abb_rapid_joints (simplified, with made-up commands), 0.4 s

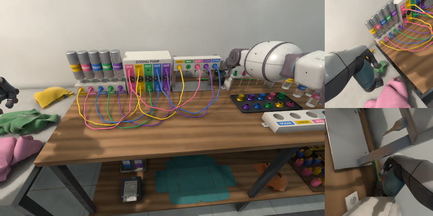R joints 128 35 -112 44 111 -27 -43, 1099 -422 803, 35 -32 -88, 78 62 8, 10, tips 23 37 132, 26 81 135, 9 55 93. L joints 142 86 -98 113 82 -61 20, 681 480 938, 0 0 -100, -99 17 0, 5, tips 24 -40 133, 27 -76 136, 9 -54 93. Torso joints 286. Base. Head -5 38. Camera 261 -6 1248, 78 -6 -62, -8 -100 0
T_ROB_R: MoveAbsJ [127.6,34.6,-112.4,43.7,110.6,-27.3,-42.8], v10, fine, tool0;
T_ROB_R: g_MoveTo 10.4;
T_ROB_R: Set_thumb [23.1,36.9,132.5];
T_ROB_R: Set_index [26.1,80.6,134.8];
T_ROB_R: Set_middle [8.8,54.7,93.4];
T_ROB_L: MoveAbsJ [141.8,86.1,-98.2,113.1,81.8,-61.5,20.0], v10, fine, tool0;
T_ROB_L: g_MoveTo 4.6;
T_ROB_L: Set_thumb [24.0,-40.1,133.2];
T_ROB_L: Set_index [26.7,-76.3,135.5];
T_ROB_L: Set_middle [8.9,-53.8,93.0];
Set_torso [285.9];
Set_base [0.0,0.0,0.0];
Set_head [-4.6,38.2];

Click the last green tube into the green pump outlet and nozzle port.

T_ROB_R: MoveAbsJ [127.2,34.5,-112.2,43.3,110.8,-27.2,-43.4], v10, fine, tool0;
T_ROB_R: g_MoveTo 4.9;
T_ROB_R: Set_thumb [24.1,39.9,133.5];
T_ROB_R: Set_index [26.5,75.2,135.3];
T_ROB_R: Set_middle [8.8,54.7,93.5];
T_ROB_L: MoveAbsJ [141.8,86.0,-98.2,113.0,81.8,-61.5,20.0], v10, fine, tool0;
T_ROB_L: g_MoveTo 4.5;
T_ROB_L: Set_thumb [24.2,-40.6,133.2];
T_ROB_L: Set_index [26.7,-76.4,135.5];
T_ROB_L: Set_middle [8.9,-53.9,92.6];
Set_base [0.1,0.0,0.0];
Set_head [-4.5,38.2];
